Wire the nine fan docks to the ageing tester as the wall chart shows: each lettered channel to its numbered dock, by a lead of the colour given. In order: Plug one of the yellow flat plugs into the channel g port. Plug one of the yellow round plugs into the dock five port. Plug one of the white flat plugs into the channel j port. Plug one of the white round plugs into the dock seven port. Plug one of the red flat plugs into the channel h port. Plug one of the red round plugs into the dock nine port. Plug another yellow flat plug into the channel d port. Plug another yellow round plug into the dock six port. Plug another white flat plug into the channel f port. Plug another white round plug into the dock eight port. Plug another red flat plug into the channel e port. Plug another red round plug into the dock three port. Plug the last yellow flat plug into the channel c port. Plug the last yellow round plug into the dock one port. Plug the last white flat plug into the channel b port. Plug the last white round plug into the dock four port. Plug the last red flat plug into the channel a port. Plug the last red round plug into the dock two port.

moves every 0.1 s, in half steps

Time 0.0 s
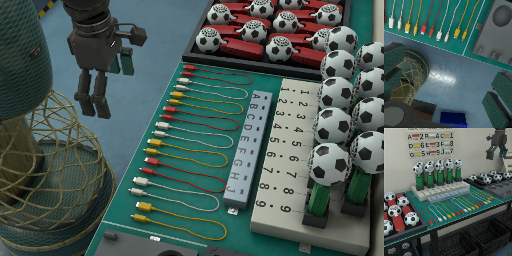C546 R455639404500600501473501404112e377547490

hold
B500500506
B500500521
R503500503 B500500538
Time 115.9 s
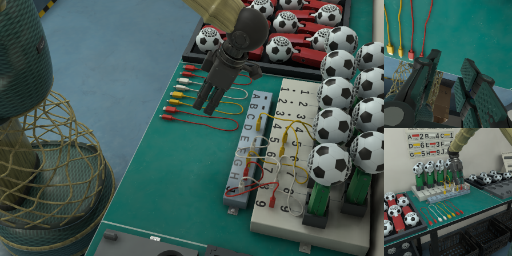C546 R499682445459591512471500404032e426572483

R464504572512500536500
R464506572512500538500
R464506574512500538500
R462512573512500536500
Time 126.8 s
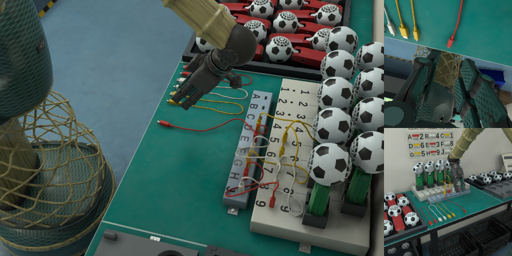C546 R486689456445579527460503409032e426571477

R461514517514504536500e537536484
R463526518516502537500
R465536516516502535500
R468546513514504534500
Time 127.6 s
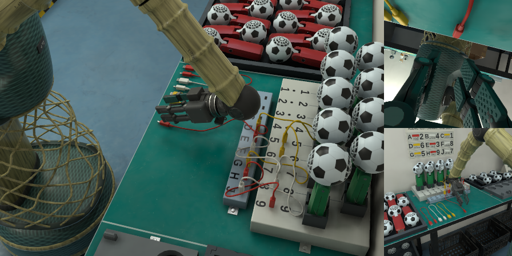C546 R474707462419541541455500411032e444593469

R493516504
R498502501502500500500
hold
R500500502
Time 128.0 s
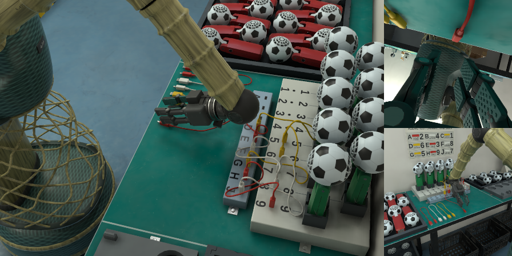C546 R474708462418540541455501411032e445594468

R500510502498498500487
R500530502498496500500
R500542500e519530505
R500540498
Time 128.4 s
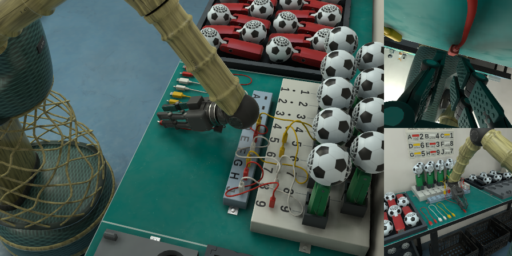C546 R474713462418541539457500410019e447598469

R500526500
R500510502
R500502502500498500500
hold
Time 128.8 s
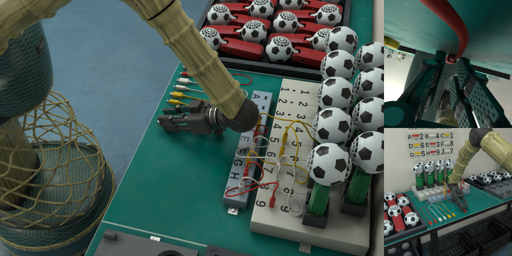C546 R474716462417540539457500410019e449601468

R500502502500500500491
R500502502500500500491
R500502502500500500483
hold
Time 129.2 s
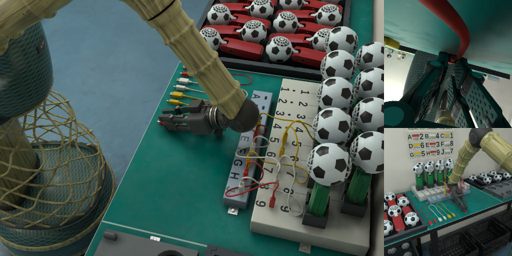C546 R474716462417540539457500410012e449601469

hold
hold
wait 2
R504476499499500496500
R509446496496500491500
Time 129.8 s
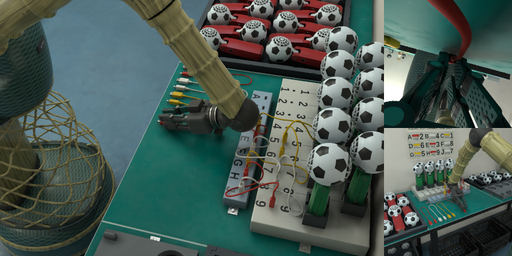C546 R474715462418541539457500410011e448599469

R510420494494500484500
R509410496491498477500e444420526
R514404495490496473500e436416534
R520406494489496471500
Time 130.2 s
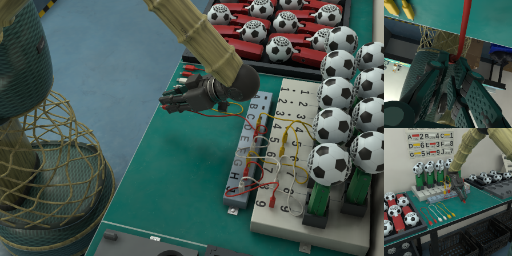C546 R477696461425556535459502409011e436582473

R534416496487498470500
R550432496487498468500
R563454497487496468500
R569472496488498466500
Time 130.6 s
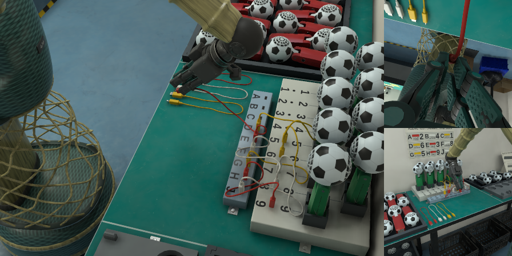C546 R487681460441576527461503408011e426572479

R568486498488498466500
R568492498486498466500
R568496500486498466500e490492533
R566496499486496464500
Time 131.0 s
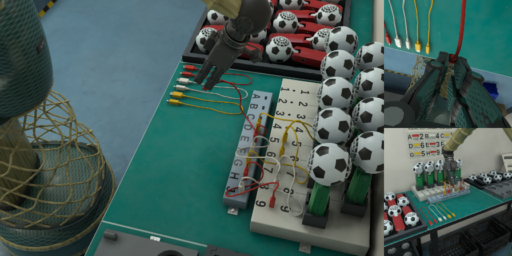C546 R503678459461590518463503407011e424570483

R565498501486496464500
R565498501486498466500
R568500500488498466500
R570500500488496464500
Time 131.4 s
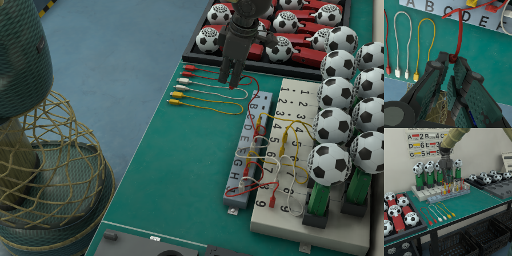C546 R518678459485599508466503406011e422569488

R570500498486496464500
R570502498486498464500
R575506497486498464500e504508526
R575512495486498464500e510512525
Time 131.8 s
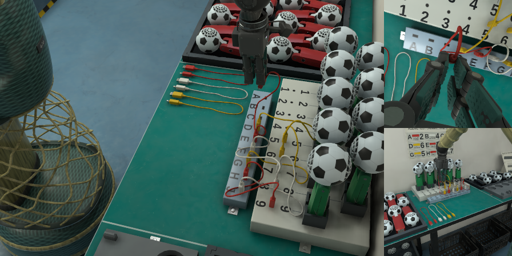C546 R534678459512599498469502405011e422570493

R573532495488498466500e516518518
R565552495487498468500
R546568497490498473500
R527570500493498478500
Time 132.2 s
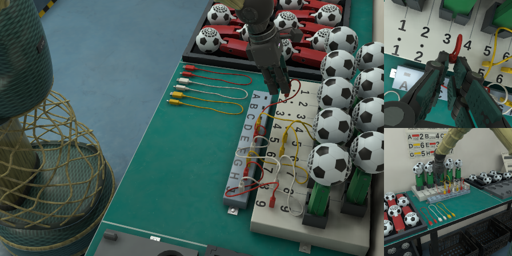C546 R548688458533594490471500404011e427575496

R513562499495498486500
R506550501
R501532502
hold
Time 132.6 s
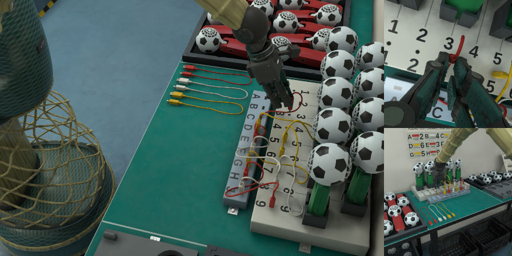C546 R550699458539591488472500404011e431578495

hold
R499500498
hold
hold
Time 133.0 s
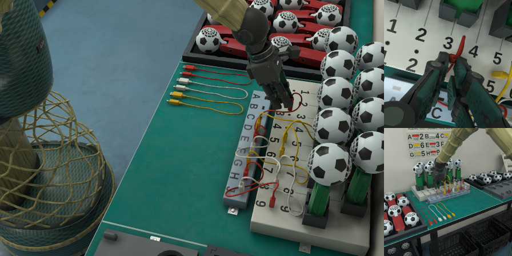C546 R550699458539591489472500404011e431578494

hold
Re499498494
Re496492474
Re496488458
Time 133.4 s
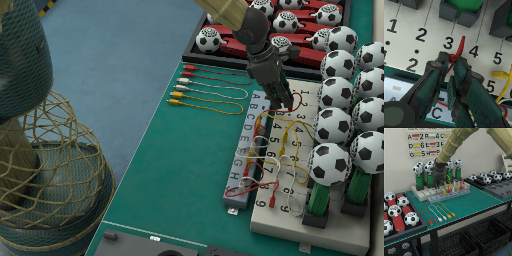C546 R549699458539591488472500404011e431578492

Re495488452
R500498502e495490452
Re495494452
Re495494452
